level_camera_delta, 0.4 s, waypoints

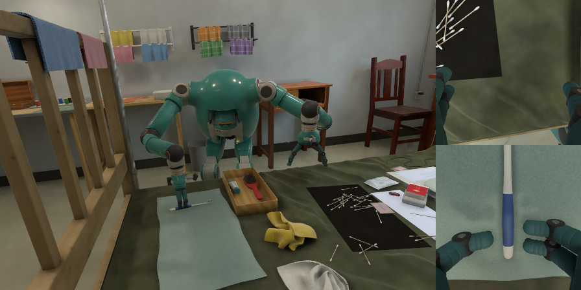R -194 569 916, 0 100 -1, 31 -1 -95, 30, tips 0 -24 129, 12 23 130, -12 23 131. L 363 442 991, 0 100 0, -99 0 12, 126, tips 0 75 145, 12 -74 147, -12 -74 147. Base. Camera 597, -2 32 95, 100 6 0

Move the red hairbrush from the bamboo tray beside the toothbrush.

R534440513501480500499t500500500i500500500m500499500 L500500500
